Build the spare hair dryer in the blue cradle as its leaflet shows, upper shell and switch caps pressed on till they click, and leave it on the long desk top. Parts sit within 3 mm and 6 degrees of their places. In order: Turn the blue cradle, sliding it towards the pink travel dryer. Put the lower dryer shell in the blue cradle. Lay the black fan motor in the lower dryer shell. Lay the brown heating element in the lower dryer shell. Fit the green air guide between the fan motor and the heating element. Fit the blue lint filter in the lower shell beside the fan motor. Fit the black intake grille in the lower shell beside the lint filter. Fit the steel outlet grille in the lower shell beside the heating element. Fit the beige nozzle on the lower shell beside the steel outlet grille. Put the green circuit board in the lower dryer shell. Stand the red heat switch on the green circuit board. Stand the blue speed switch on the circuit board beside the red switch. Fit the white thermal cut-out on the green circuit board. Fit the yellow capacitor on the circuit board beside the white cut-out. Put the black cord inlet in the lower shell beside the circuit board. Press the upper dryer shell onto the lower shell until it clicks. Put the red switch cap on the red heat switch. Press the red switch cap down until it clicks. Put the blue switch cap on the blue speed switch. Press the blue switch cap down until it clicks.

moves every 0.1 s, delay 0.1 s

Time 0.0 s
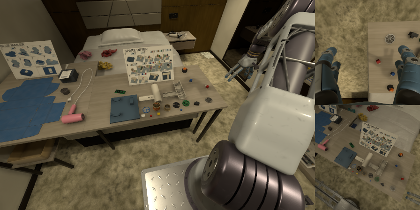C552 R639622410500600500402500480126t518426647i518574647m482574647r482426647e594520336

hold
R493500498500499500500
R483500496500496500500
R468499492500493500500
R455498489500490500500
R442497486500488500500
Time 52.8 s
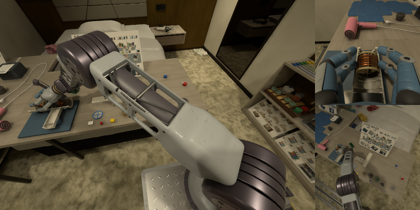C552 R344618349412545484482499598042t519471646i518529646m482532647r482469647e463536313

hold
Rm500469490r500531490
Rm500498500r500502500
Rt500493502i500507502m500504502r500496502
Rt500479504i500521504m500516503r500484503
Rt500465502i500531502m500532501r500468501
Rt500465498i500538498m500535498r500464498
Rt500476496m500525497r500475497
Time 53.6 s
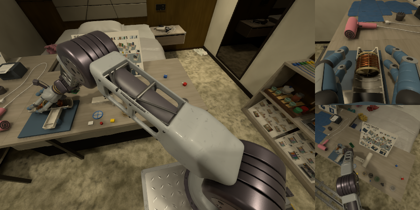C552 R344618349412545484482499598104t519438649i518558650m482560650r482440650e463536313

Rt500488498m500514497r500486497
Rt500495499
Rt500499500
Rt500499500
R501498500t500506500i500498500m500498500r500502500
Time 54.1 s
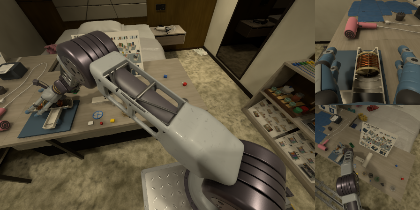C552 R344618349412545484482499598126t519427647i518573647m482573647r482427647e463536313

R502489500500500499500t500510500i500495500m500495500r500505500
R507480501499500498500t500512500i500492500m500491500r500508500
R523477503495502494500t500509500i500490500m500490500r500510500
R541481505490505490500t500507500i500490500m500489500r500511500
R556487506487507485500t500505500i500489500m500489500r500511500
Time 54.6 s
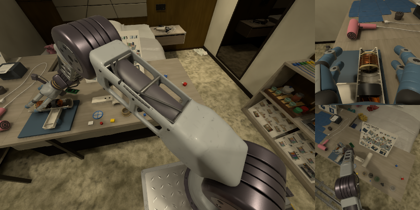C552 R353610350415550484485507599105t519441647i518562647m482561647r482439647e468524313

R564496506485508482500t500504499i500490499m500489499r500510499
R569499506485509481500t500504500i500490500m500489500r500511500
R570500507485511481500t500506500i500489500m500489499r500511500
R570499507485512480500t500507500i500489496m500489495r500511496
R569500507486513480500t500508500i500489492m500489490r500511491
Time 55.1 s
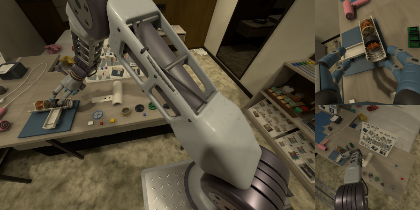C552 R388609353431570482510534593080t519449647i518545646m482544645r482455646e484504313

R569500507487514480500t500508498i500491491m500494493r500507493
R569500507487514479500t500508495i500495493m500496493r500504493
R569500507488515479500t500508492i500497496r500502496
R569500507489516479500
R569500507491517479500t500505493i500500498r500501498
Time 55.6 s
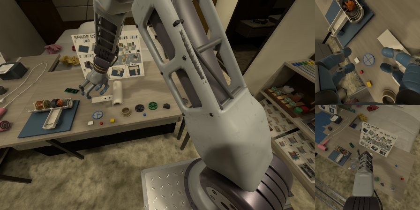C552 R421609357451585481543543579059t519461641i518536636m482536636r482464637e496495313

R569500507492517479500t500503500i500497499m500496499r500503499
R569500507492518479500t500506501i500491497m500490498r500510497
R569500507493519479500t500500498i500501500m500501500r500499500
R569501507495519479500t500499497m500503501r500497500
R568503507496518480500t500498497i500505501
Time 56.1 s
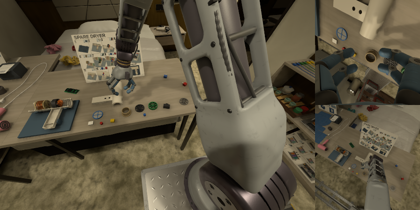C552 R461609360479596480582529550052t519465636i518533635m482533635r482467635e511486312

R565513507497518481500
R561524507498517482500
R552534506499514484500
R541537505500511487500
R527533503500508491500
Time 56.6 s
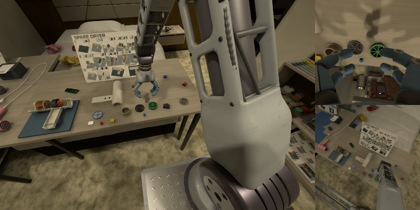C552 R488619363499598479596507526054t519465635i518535635m482535635r482465635e516487316

R517524502500505494500
R508513501
hold
hold
R500500500500501500500
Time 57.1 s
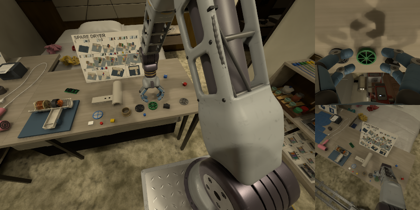C552 R495628364504598479598500520054t519465635i518535635m482535635r482464635e516492322

R500501499500504500500
R501502499500507500500
R501504499500510500500
R501506499500511500500
R501508499500509500500
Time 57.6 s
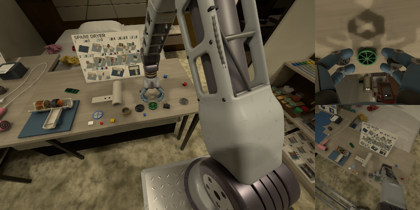C552 R495629363502598479600500507054t519465635i518535635m482535635r482464635e516493323

R501510499500506500500
R501511500500503500500
R500511500
R500510500
R500509500
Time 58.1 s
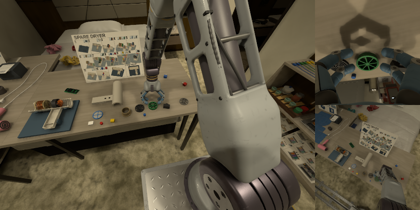C552 R495634363500598479600500502054t519465635i518535635m482535635r482464635e516495325

R500506500
R499504500t500502498i500499498m500499498r500502498
R500503500t500505496i500495496m500496495r500505496
R500504500r500505496
Ri500495497m500496497r500505497
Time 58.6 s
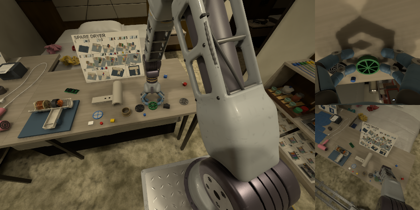C552 R495637363500598479600500502049t519468632i518533632m482532632r482468632e515496327

R500502499i500496499m500501500r500499500
Ri500496500
Rt500502500
R500501500
Rt500505499i500496499m500495499r500505499
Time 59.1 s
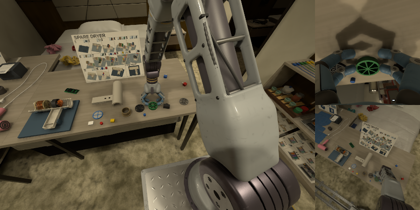C552 R495637363500598479600500502040t519471631i518527631m482533631r482467631e515497327

Rt500505498i500495498m500493498r500507498
Ri500495498
R500499500
R500493500
R498484500
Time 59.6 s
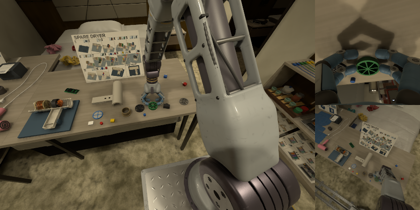C552 R495637363500598479600500502030t519476629i518522629m482532631r482469631e515497327

R493472499500498502500i500499499m500493498r500507498
R484463499499495505500t500501500i500498499m500492498
R468462498497490510500i500497499m500491498r500508498
R451467496495484516500t500497502i500506503m500495500r500505500
R439476495496480521500m500494500r500506500
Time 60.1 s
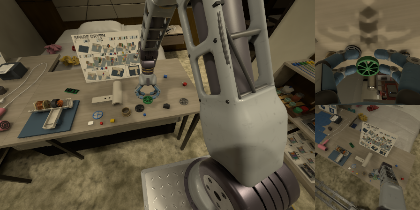C552 R485621362493597476599510512027t519477629i518520628m482531631r482468631e516490320

R435485495497479524500i500506502m500494499
R434490495499479525500m500493498r500507498
R434491495500480527500i500501500m500492498r500508498
R435491495503481528500m500491497r500509497
R436492495505482528500
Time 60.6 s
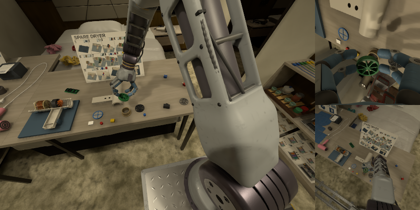C552 R447613359461585465571552548038t519473631i518527631m482531632r482469632e507494320

R437491495507484528500m500490496r500510496
R438493495509485529500m500489496r500511496
R439493495511486529500m500488496r500512496
R439493495512488529500r500513495
R439492495514490529500m500487495
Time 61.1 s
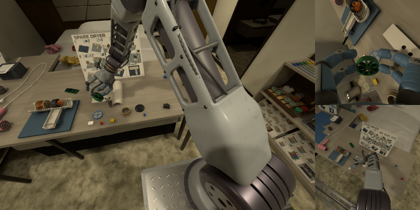C552 R414607356433565463524565572038t519473631i518527631m482531632r482469632e497502322

R440493495515491528500m500486495r500514494
R441493494517493528500m500485494r500515494
R441494495518495527500
R441493495519498527500m500484493r500516493
R441494495520499526500m500483493r500517493
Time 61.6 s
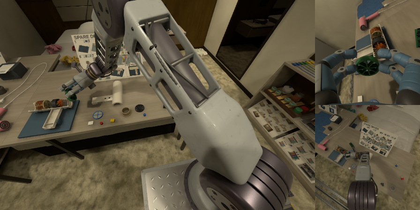C552 R386603353414541468489546588038t519473631i518527631m482531632r482469632e487511322

R441495494521501526500r500517492
R442500494521503525500m500482492r500518492
R451517495518504520500m500481492r500519491
R463534497514504515500m500481491
R479538499508503509500m500480491r500520491
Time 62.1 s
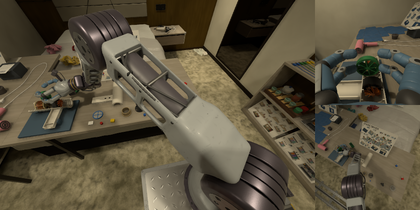C552 R356606351403511480480504598038t519473631i518527631m482531632r482469632e469533319

R492531500504502504500m500479490r500521490
R499517500
R500508500500501500500m500478489r500522489
hold
Rm500477488r500523488
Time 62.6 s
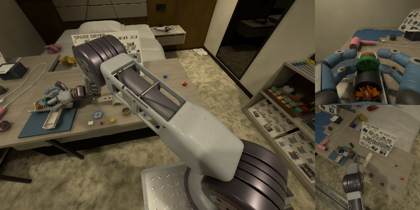C552 R354615351402508482482500598038t519473631i518527631m482531632r482469632e466541320

Rm500476488r500524488
Rm500476487r500524487
Rm500475487r500525487
R500502500500500499500
R500503500m500474486r500526486
R500504500
R500504500m500473485r500527485
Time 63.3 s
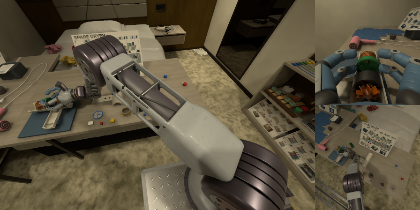C552 R354616351402509482482500598038t519473631i518527631m482531632r482469632e466541320

R500503500
R500503500m500472484r500528484
R500505500m500471484
R500507500r500529484
R500508499m500471484
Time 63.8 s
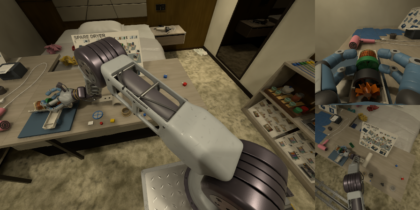C552 R354617351402509483482500598038t519473631i518527631m482531631r482468631e466542320

R499508499m500470484r500530484
R498508499r500531484
Rm500470483r500532483
Rm500469483
hold
